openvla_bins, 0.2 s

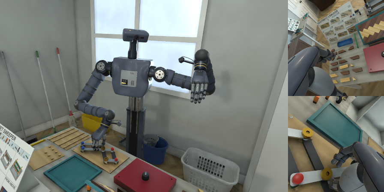R -287 338 1103, -6 95 31, -55 22 -81, 30, tips 13 24 124, 23 69 125, 6 69 125, -10 40 66, -22 39 60. L 249 4 852, -6 95 30, 27 -28 92, 96, tips 15 12 123, 21 -106 124, 4 -106 125, -13 -107 122, -28 -104 102. Base. Camera 718, 6 -95 -30

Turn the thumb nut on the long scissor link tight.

142 132 117 128 128 128 81 128 128 128 128 128 128 128 129 128 128 128 128 128 128 128 128 128 128 128 128 128 255 128 128 128 128 128 128 128 128 128 128 128 128 128 128 128 128 128 128
